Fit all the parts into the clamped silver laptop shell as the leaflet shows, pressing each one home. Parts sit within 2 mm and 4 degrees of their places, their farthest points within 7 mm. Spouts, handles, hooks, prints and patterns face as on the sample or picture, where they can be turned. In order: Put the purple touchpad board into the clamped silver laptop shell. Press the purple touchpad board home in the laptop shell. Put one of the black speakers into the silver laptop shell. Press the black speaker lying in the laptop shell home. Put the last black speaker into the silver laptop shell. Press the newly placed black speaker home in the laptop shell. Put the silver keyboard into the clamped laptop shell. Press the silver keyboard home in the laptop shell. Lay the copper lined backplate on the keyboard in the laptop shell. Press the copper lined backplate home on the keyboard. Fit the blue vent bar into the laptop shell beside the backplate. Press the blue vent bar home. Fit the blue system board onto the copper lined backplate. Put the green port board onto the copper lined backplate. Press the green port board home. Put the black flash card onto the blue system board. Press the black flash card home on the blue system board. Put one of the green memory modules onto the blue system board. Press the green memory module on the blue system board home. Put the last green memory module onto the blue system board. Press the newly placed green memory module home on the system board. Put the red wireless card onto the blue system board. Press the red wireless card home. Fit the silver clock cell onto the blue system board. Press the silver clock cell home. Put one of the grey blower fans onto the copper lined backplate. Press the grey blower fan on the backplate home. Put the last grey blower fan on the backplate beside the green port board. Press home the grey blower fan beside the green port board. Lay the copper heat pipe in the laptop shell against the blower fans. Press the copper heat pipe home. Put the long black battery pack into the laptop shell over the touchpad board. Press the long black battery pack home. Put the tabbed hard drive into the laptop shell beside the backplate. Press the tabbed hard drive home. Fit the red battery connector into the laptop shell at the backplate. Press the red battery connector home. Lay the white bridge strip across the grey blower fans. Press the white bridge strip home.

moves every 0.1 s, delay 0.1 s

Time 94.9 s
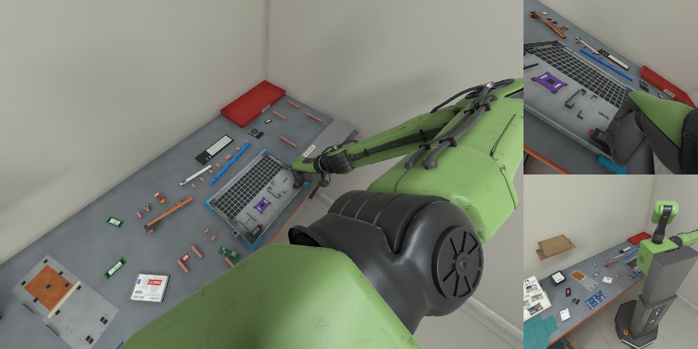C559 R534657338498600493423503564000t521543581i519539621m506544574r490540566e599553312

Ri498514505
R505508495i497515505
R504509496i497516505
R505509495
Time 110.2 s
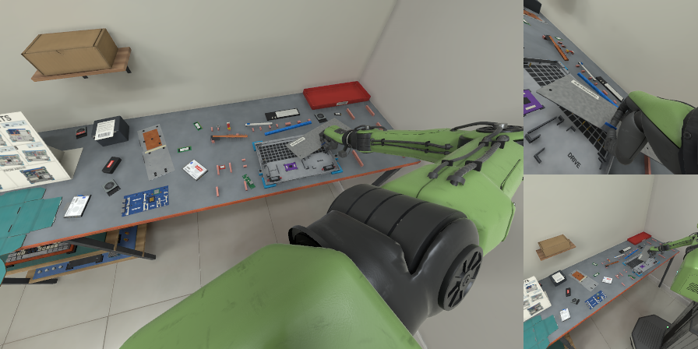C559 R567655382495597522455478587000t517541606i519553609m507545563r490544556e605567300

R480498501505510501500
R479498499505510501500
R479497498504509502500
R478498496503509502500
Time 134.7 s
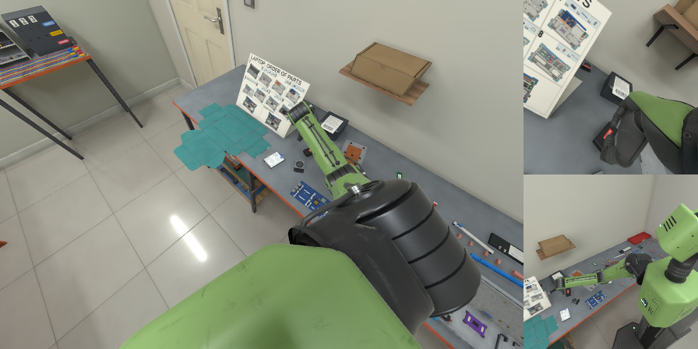C559 R551657395498600496580504559005t517530605i519558606m506543573r490540565e559611312

R527501499500519500500t500501501i499505502m500500501r500500501
R526501498500519500500t500500501m500500501
R526501497500519499500
R525502496500519499500
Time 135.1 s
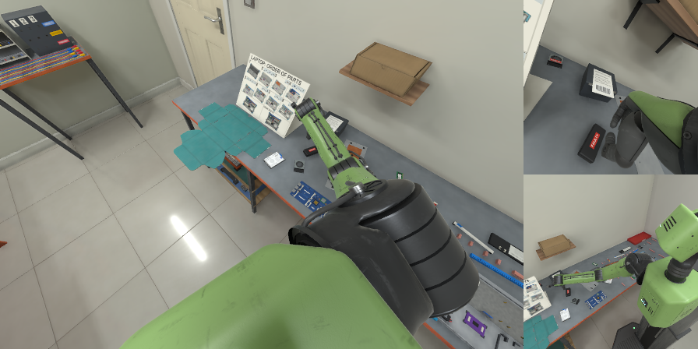C559 R562658395497600497594504535005t518532606i518561608m506544574r490540566e559608315

R524502495500519499500
R523502494500519499500
R522502493500519499500
R521502492500519498500
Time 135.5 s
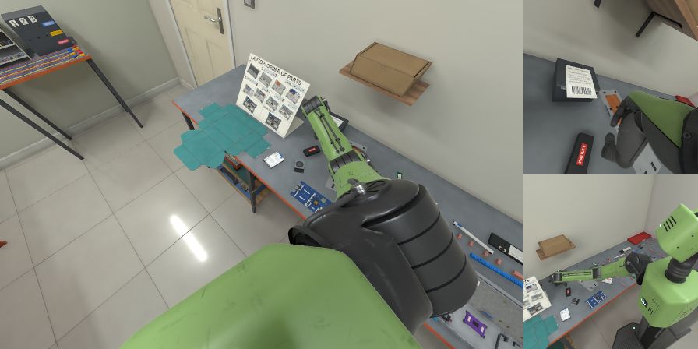C559 R571659393498600498599503512006t517532607i518562608m506544574r490540566e559605318

R520503490500519498500
R520503489500519498500
R519504487500519498500
R517503487500519497500
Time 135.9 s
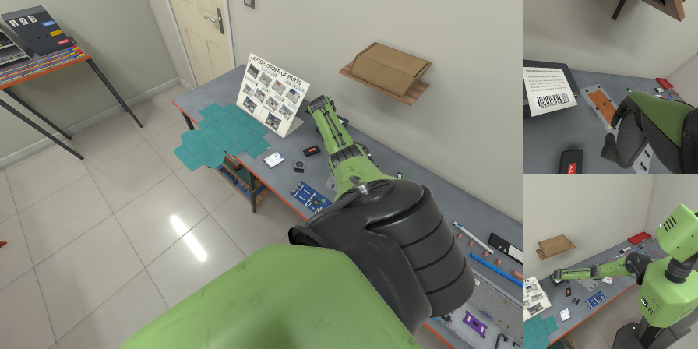C559 R579660390499600498599500485006t517532607i518562608m506544574r490540566e559603321

R515504485499519497500
R514504484499519497500
R513505483499519496500
R512505483499518496500
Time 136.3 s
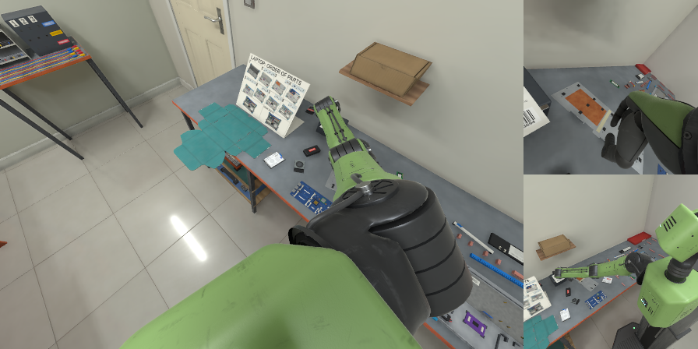C559 R587662383503600497590496456006t517532607i518562608m506544574r490540566e558599324

R509504484498515497500
R506503487499511497500
R502501493499506498500
R501500497
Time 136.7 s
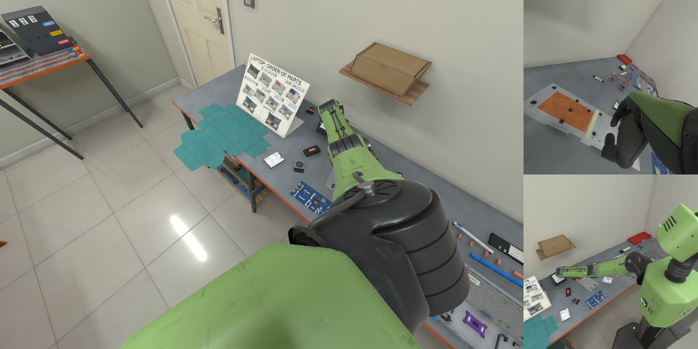C559 R590664378507600495579491439006t517532607i518562608m506544574r490540566e557598325

R500500499500501500500
hold
hold
hold
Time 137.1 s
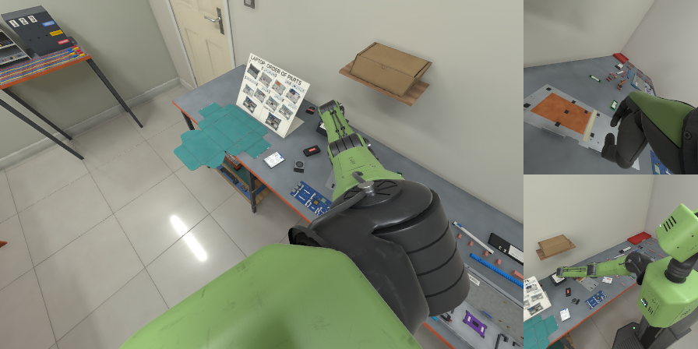C559 R590664377507600495578491438006t517532607i518562608m506544574r490540566e557598325

R499504500e500505500
R499512500e500513500
R500522500e499520500
R500527500e499523501
R500528501e499524501
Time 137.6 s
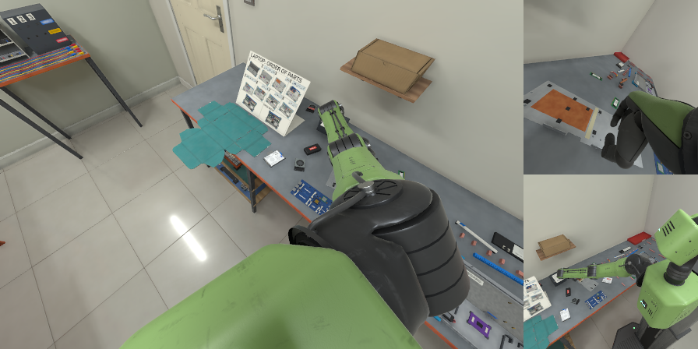C559 R590665377507600495578491438006t517532607i518562608m506544574r490540566e557598325

R500526501e499523500
R500522501e500523500
R500516500e502522500
hold
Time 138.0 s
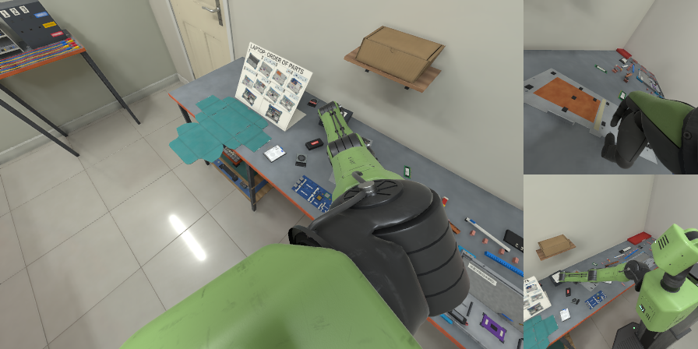C559 R590665377507600495578491438006t517532607i518562608m506544574r490540566e557599325

R500501500
hold
hold
hold
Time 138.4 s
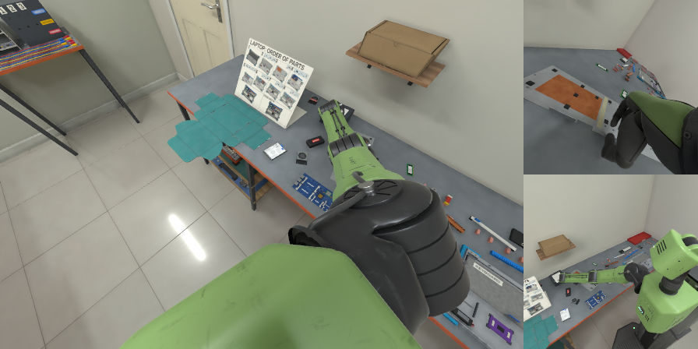C559 R590664378507600495578491438006t517532607i518562608m506544574r490540566e557598325

R500501500
R500506500e500506500
R499512500e500512500
R499515500e500516500
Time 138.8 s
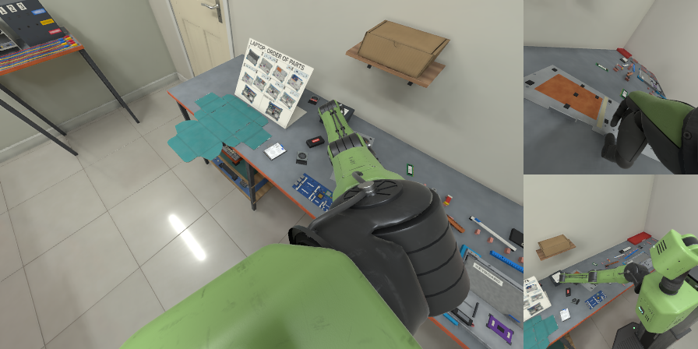C559 R590664377507600495578491438006t517532607i518562608m506544574r490540566e557598325

R500511500e500511500
Re500505500
hold
hold
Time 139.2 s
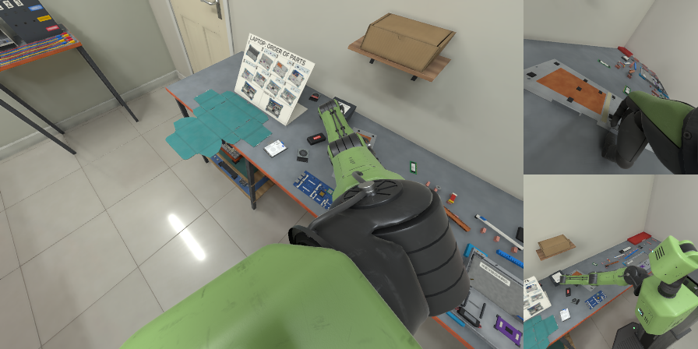C559 R590664378507600495578491438006t517532606i518562608m506544574r490540566e557597326

Rt500505500i500495500
hold
Ri500495500
R500501500i500495500
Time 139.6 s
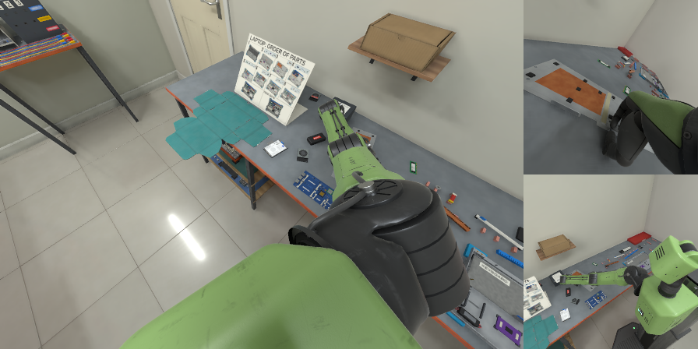C559 R590664378507600495578491438000t517537606i518558607m506544574r490540566e557598325

Ri500496501
Rt500499500i500496500
Rt500497500i500500501
Rt500500499i500499499r500500499
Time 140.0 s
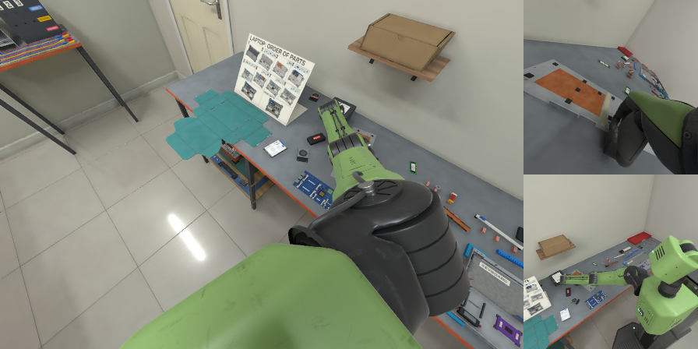C559 R590664378507600495578491438000t517535606i519554608m506544574r490540566e557597325

Rt501503498i501498498m500500497r500500497
hold
Rt501504499i501497499m500500497r500500497
Ri500497499m500500497r500500497
Rt500503499i500497499m500500497
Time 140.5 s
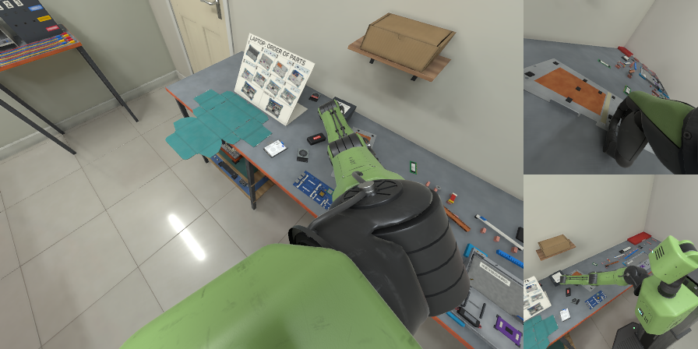C559 R590664377507600495578491438000t518538605i520552606m506544571r490540563e557598325

Rt500504499i500496499m500500497r500500497
Rt500505498m500500497r500501497
R500499500m500500497
R500498500t501505498i501495498m500500497r500501498
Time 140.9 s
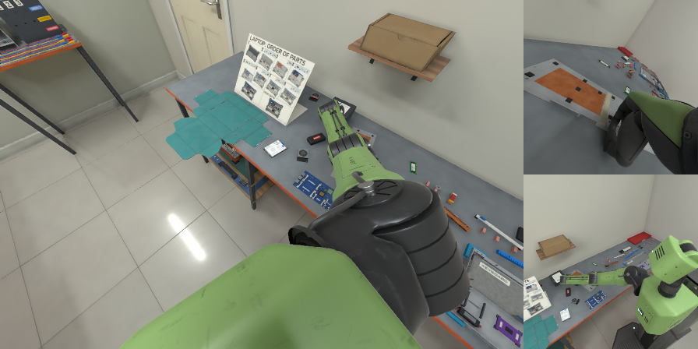C559 R590664378507600495578491438000t518539605i519552607m506544567r490541559e557598325

R500497500m500500497r500501498e500497500
Rt501506497m500501498e500496500
hold
Ri501495497m500501499r500501499
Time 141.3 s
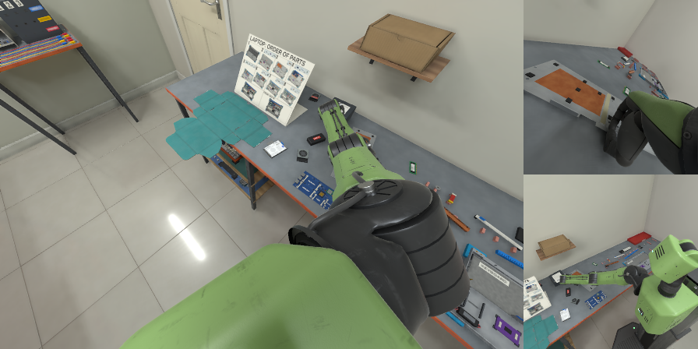C559 R590664377507600495578491438000t518539606i520551607m506544564r490542557e557598325

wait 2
Rt501508496i501493496
Rt502513493i502489493m500500501r500500501
Ri502488492m500499502r500499502
Rt502514492i502487491
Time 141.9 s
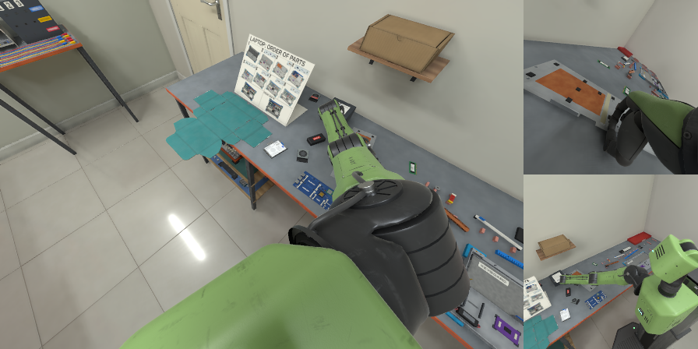C559 R590664377507600495578491438000t518539606i520551607m506545563r490543556e557598325

Rt502515491
Ri503486490
R500499499t503516490i504485489
R500495499e500495500
R500488500t503517489i504484488e500488500
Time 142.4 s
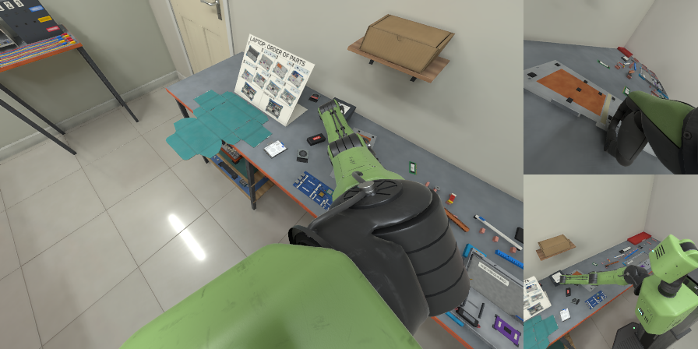C559 R590664377507600494578491438000t517539606i519551608m506544565r490542558e557598325

R500480500e500481500
R500473499t503518488i504483487e501478500
R500470499e502476500
R500472499t503519487i504482485m500501499r500501499e501476500
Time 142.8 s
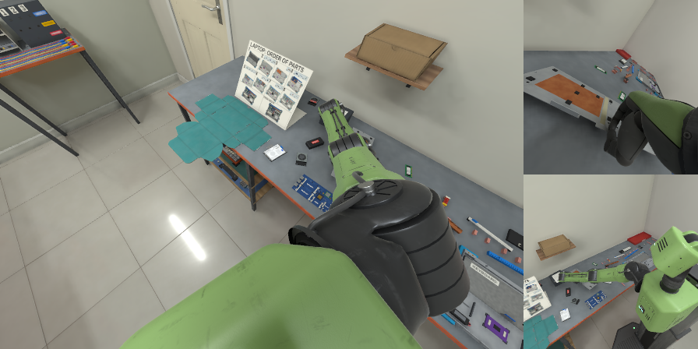C559 R590663378507600494578491438000t517539606i519551608m506544565r490542558e557597325

R499475499e500476500
R499475499t504520486i505481484e500477500
R499476499e500477500
R500479499e499477500
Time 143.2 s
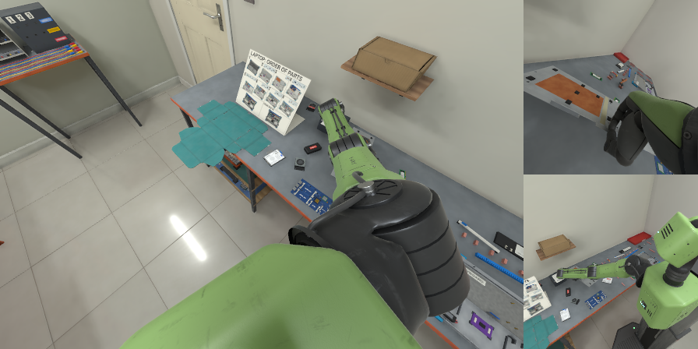C559 R590663378507600494578491438000t517539606i519552608m506545564r490543557e557597325

R500487499t504521485i505480483m500500499r500500499e499482500
hold
hold
hold
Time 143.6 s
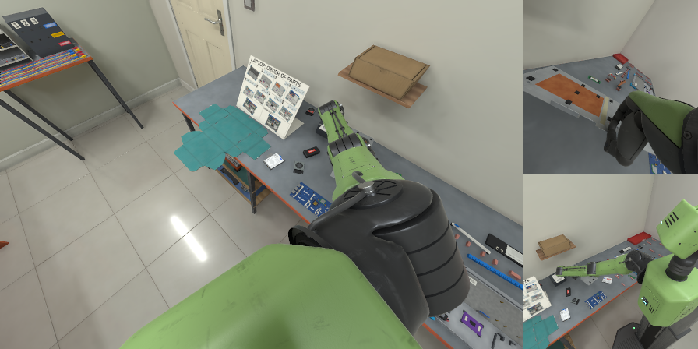C559 R590664377507600495578491438000t517539606i519552608m506545563r490543556e557598325

hold
hold
R503496502500496499500
R506493506501492499500
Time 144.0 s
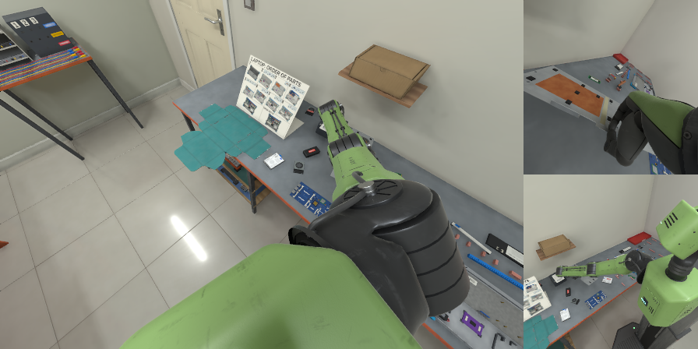C559 R590664378507600495579491440000t517539606i519552608m506545563r490543556e558598325

R507490509502487498500
R507488510502484497500
R505487509502482497500
R502487508502481497500
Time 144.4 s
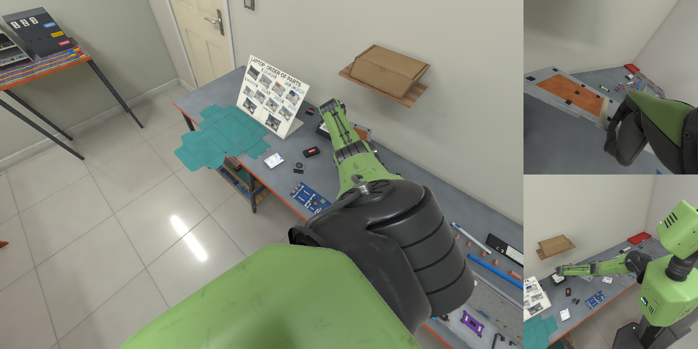C559 R593660382511599499590490457000t517539606i519551608m506545563r490543556e563601320

R498489506501481496500
R495491504501481497500
R492493502500481497500
R490494501500481497500
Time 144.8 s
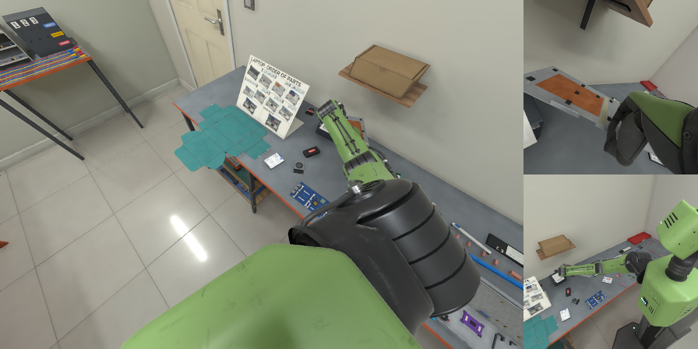C559 R592656384515599504598486483000t517539606i519551608m506545563r490543556e570604313

R488495499499481497500
R486496498499481497500
R484498496499481498500
R482500494499481498500
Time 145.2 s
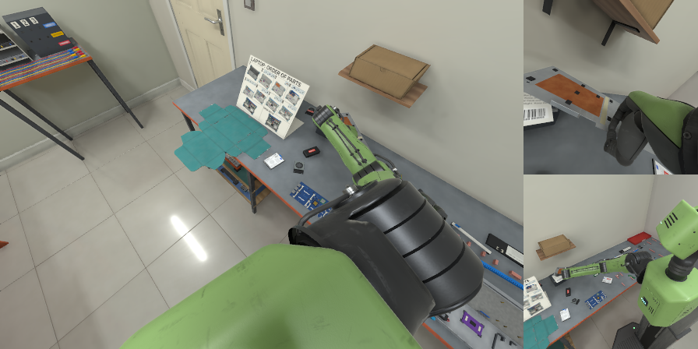C559 R587654384517598507598483507000t517539606i519551608m506545563r490543556e574605308

R480502491498481498500
R478502489498480499500
R477503487498481499500
R476505486498481500500
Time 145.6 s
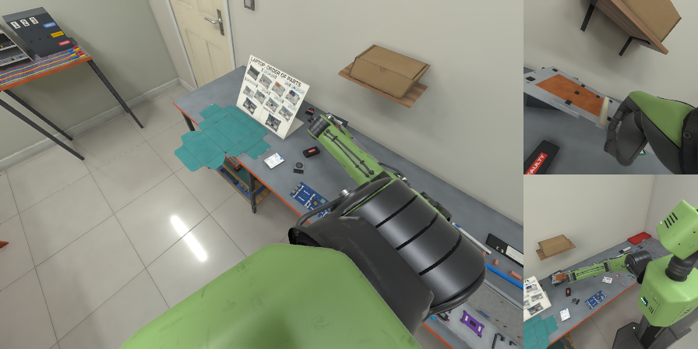C559 R578655379516598509591481537000t517539606i519551608m506545563r490543556e581607299

R475506484497481500500
R474507482497481501500
R473507479498481501500
R472508476498481502500
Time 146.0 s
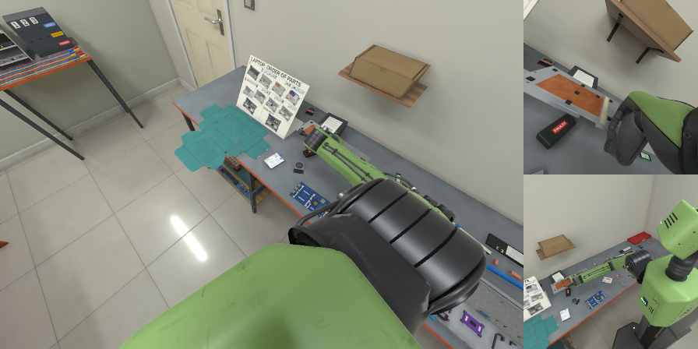C559 R569658373514599509580483558000t517539606i519551608m506545563r490543556e584608293

R471508473497481503500
R470508471497481503500
R469507469497481504500
R470507467497482505500
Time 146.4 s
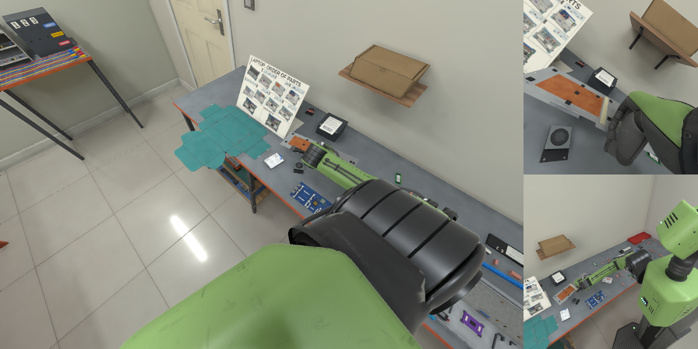C559 R556661360507599508559489580000t517539606i519551608m506545563r490543556e590607282

R474505470498485505500
R480503476498489504500
R488502487499494502500
R495502495
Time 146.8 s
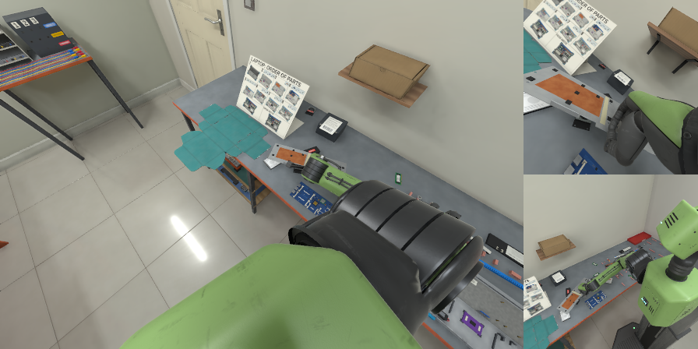C559 R548662350500600506545494589000t517539606i519551608m506545563r490543556e592607276

hold
hold
Rt504521486i505480482
R500499500501500500500 B495500495
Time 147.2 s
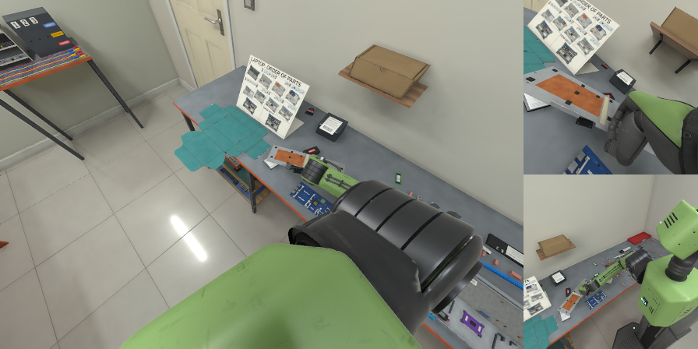C559 R547663350500600506545495589000t517539606i519551608m506545563r490543556e592607276

B486500487
B474501476
B464501466
R503498496 B454502458
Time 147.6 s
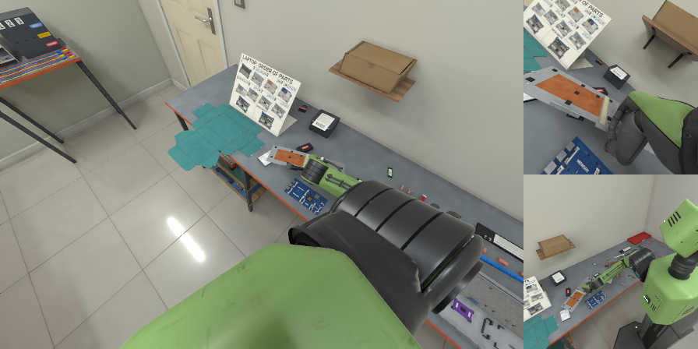C559 R548663350500600506545495589000t517540606i519552608m506545563r490543556e591607277

B446502452
B439503445
B435503440
R501499498 B431504435
